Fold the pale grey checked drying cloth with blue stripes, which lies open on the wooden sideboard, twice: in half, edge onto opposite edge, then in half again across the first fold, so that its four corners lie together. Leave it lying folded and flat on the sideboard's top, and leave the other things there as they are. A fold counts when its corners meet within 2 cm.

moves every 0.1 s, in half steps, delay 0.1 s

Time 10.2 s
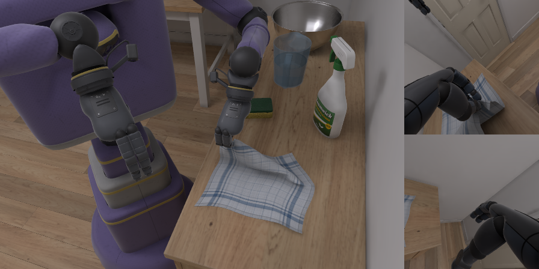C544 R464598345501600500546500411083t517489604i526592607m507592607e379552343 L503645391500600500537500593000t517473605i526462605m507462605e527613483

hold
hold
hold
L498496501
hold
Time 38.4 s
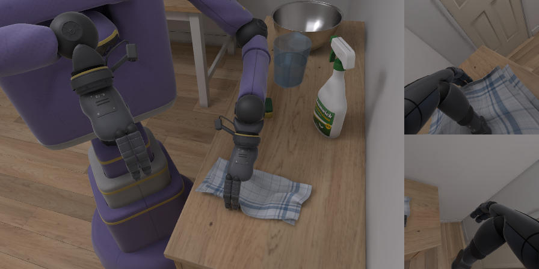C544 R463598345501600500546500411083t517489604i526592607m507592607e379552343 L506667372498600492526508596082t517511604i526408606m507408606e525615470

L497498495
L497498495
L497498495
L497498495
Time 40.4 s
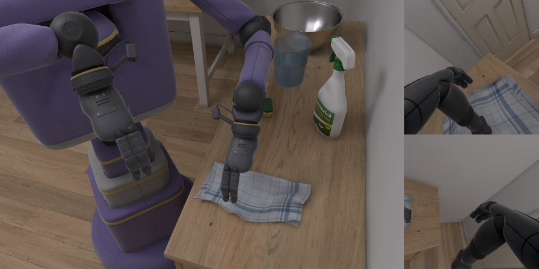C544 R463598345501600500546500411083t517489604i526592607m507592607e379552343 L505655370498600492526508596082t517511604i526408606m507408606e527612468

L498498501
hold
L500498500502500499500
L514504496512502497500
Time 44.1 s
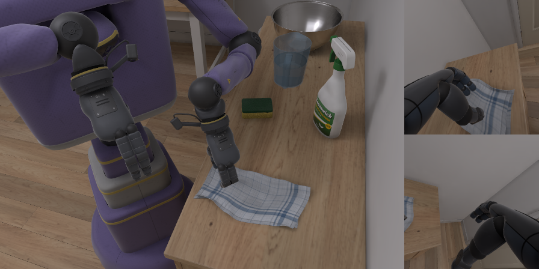C544 R463598345501600500546500411083t517489604i526592607m507592607e379552343 L497652374496599511455489588038t517486606i526432606m507432606e519619459

L477494508496466498500
L475496509497466499500
L476498511499466498500
L476500511498466497500
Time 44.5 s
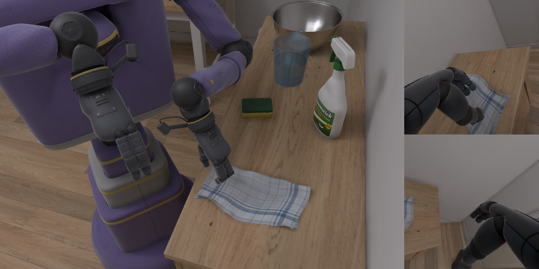C544 R463598345501600500546500411083t517489604i526592607m507592607e379552343 L492652376494600508433491574039t517487606i526432606m507432606e512623457

L473504511496466498500
L475510509496466498500e468514488
L478516510496468498500
L487510506499480498500
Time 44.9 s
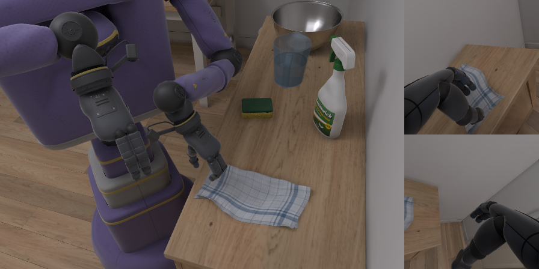C544 R463598345501600500546500411083t517489604i526592607m507592607e379552343 L487653378494600505416492554039t517487606i526432606m507432606e505627454

L495504503
hold
hold
L500514500500502500500
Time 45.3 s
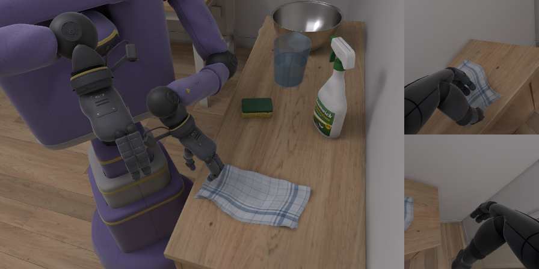C544 R463598345501600500546500411083t517489604i526592607m507592607e379552343 L486655378494600504412493546039t517487606i526432606m507432606e502628453

L499532498498504501500
L500540500498504501500
L501536502500504500500
L501528502
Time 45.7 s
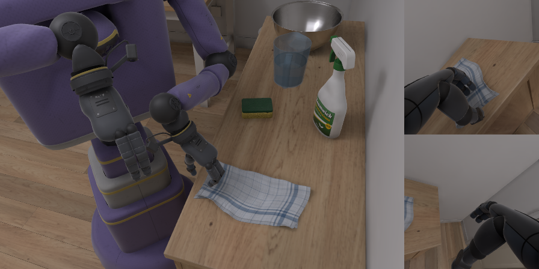C544 R463598345501600500546500411083t517489604i526592607m507592607e379552343 L486661378493600503413493548039t517487606i526432606m507432606e502629455

L498522501
L498516501
L497512502
L484506506497494499500
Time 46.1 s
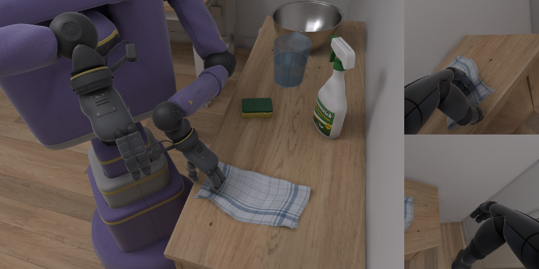C544 R463598345501600500546500411083t517489604i526592607m507592607e379552343 L486666378494600504413493549039t517487606i526432606m507432606e501630457

L472504512498488497500
L460508519494492487500
L453512524488498474500i500501500m500501500e476512504
L453512524486500468500
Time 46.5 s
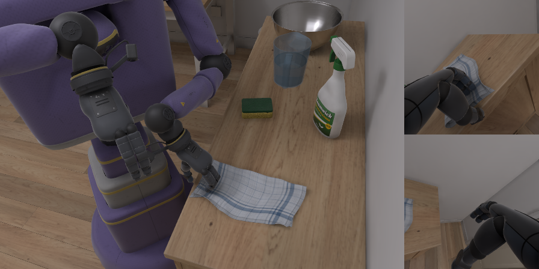C544 R463598345501600500546500411083t517489604i526592607m507592607e379552343 L482667379498600500410498544039t517487606i526432606m507432606e497632457

L460514522485500467500
L471512517485502467500i500502501m500502501
L479512512485502467500e473510506
L488506508484502470500i500503500m500503500e470510508
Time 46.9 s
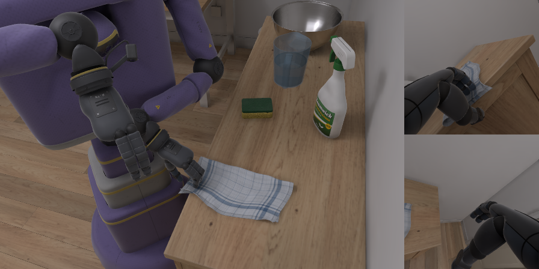C544 R463598345501600500546500411083t517489604i526592607m507592607e379552343 L474669383523597489413525542040t517487606i526431606m507431606e492634458

L492500506487502473500i500503500m500503500e477508506
L497498502492500484500
Li500500499m500500499
L498496501499500498500i500499500m500499500
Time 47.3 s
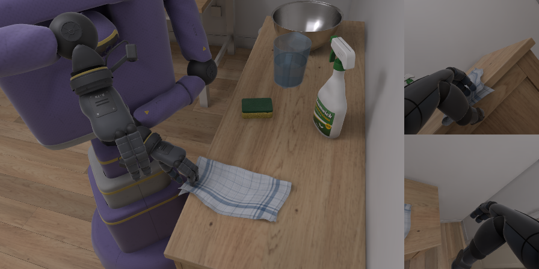C544 R463598345501600500546500411083t517489604i526592607m507592607e379552343 L473670383540589480420545539037t517487606i526434607m507434607e487636459

Li500499500m500499500
hold
hold
L503498501495500489500t500495500i500505500m500505500
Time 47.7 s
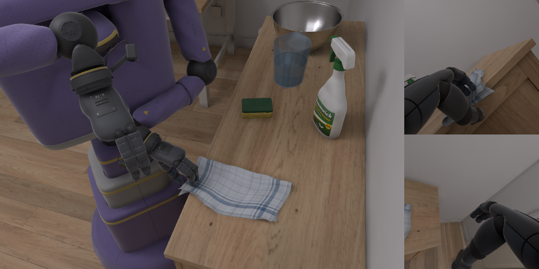C544 R463598345501600500546500411083t517489604i526592607m507592607e379552343 L473670383541589480420546539038t517487606i526433607m507433607e487636459

L506500498489500481500
L506498498492500484500t500495500i500505500m500505500
L504496499t500496500i500505500m500505500
L503496501499500498500t500496500i500505500m500505500
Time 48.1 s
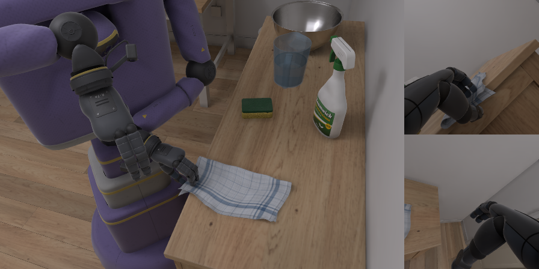C544 R463598345501600500546500411083t517489604i526592607m507592607e379552343 L475670383550583476425555537028t517482606i526438607m507438607e487636459

L503494501t500496500i500505500m500505500
L503492501t500496500i500505500m500505500
L504492499502500503500t500496500i500505500m500505500
L502494499503500505500t500496500i500505500m500505500
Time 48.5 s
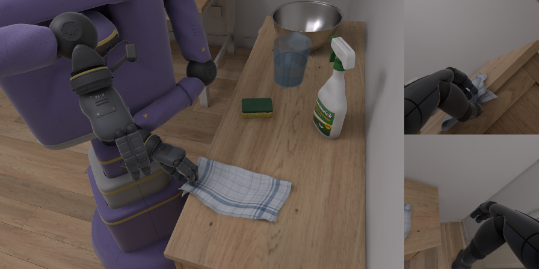C544 R463598345501600500546500411083t517489604i526592607m507592607e379552343 L475669382550583475425555537018t517478606i526444607m507444607e487636458

L502494499503500508500t500496500i500505500m500505500e497502507
L502492499505500511500t500495500i500505500m500505500e493504512
L503492501506500513500t500495500i500505500m500505500e495502511
L502492499506500513500t500495500i500506500m500506500e501500504
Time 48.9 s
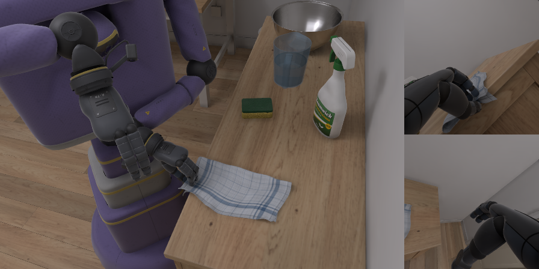C544 R463598345501600500546500411083t517489604i526592607m507592607e379552343 L476668382544587478422549538007t517473606i526450607m507450607e487636460

L504492499506500513500t500495500i500506500m500506500e504500502
L504492499506500513500t500495500i500506500m500506500e501502504
L503490501508500516500t499494500i500505500m500505500e494502506
L503484498511500519500t500493499e492502506
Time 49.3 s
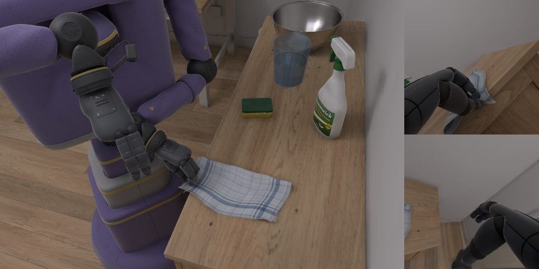C544 R463598345501600500546500411083t517489604i526592607m507592607e379552343 L477667382535592483417539541000t517470606i526456607m507456607e487636461

L505478497510500522500i500503499m500503499e496502501
L506470498507500514500t501485494i500511494m500507496
L508460497503500505500t503475489i500517490m500511494
L516446494504498509500t504469484i500521486m500513492
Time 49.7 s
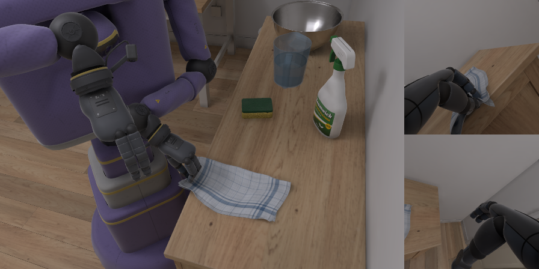C544 R463598345501600500546500411083t517489604i526592607m507592607e379552343 L478662381523597489413526543000t517468606i526457608m507457608e487636462

L527436489507494517500m500513493
L538436484508494523500
L548446482511494527500e531480460
L556456479512494528500t504472486e537476458
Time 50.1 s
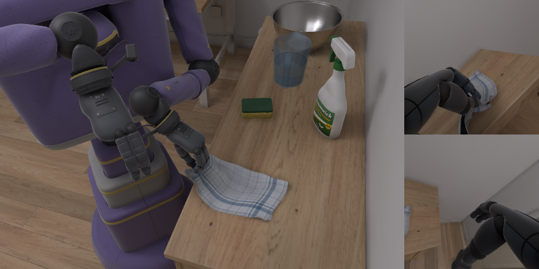C544 R463598345501600500546500411083t517489604i526592607m507592607e379552343 L485650378509599494409511541000t517466605i526459607m507459607e489635457

L559462477512494528500e529476461
L558472478511494524500
L553480482507496517500
L533488488504498509500
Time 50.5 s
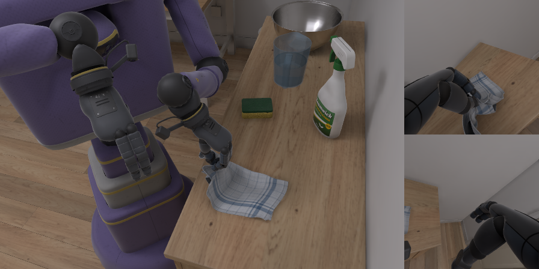C544 R463598345501600500546500411083t517489604i526592607m507592607e379552343 L497644374490599503408490538000t517465605i526459607m507459607e495630449

hold
hold
hold
L499498503
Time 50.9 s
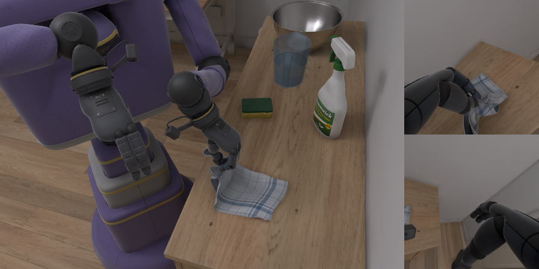C544 R463598345501600500546500411083t517489604i526592607m507592607e379552343 L500643373487599504408487537000t517465605i526459607m507458607e497629447

hold
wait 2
L527500489503498508500
L558506478507498517500
L572512471509498525500
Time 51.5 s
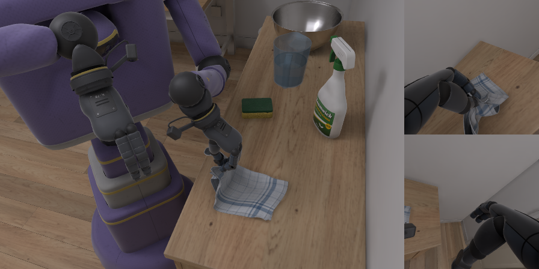C544 R463598345501600500546500411083t517489604i526592607m507592607e379552343 L502643372485599504408485537000t517465605i526459607m507458607e497628447

L577520471513498530500
L573530473513498530500
L565538476512498528500
L545546484508498523500
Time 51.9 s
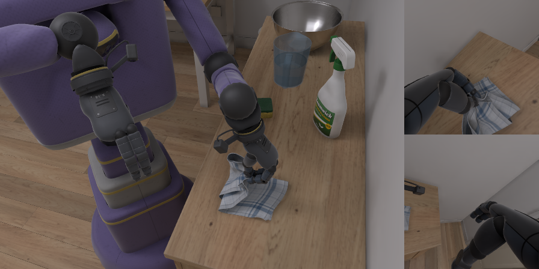C544 R463598345501600500546500411083t517489604i526592607m507592607e379552343 L517649365465593513413463533000t516465605i526458607m507458607e503622439

L524548493507498517500
L507542500
L497530502
L493516504
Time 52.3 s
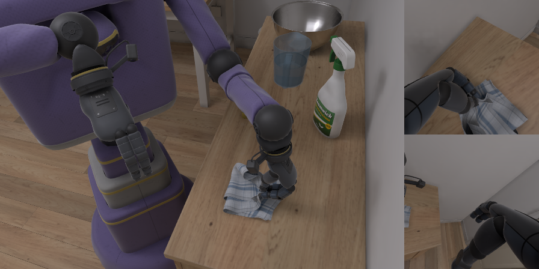C544 R463598345501600500546500411083t517489604i526592607m507592607e379552343 L523659363453586517419450530000t517464605i526458607m507458607e504618435

hold
hold
hold
hold
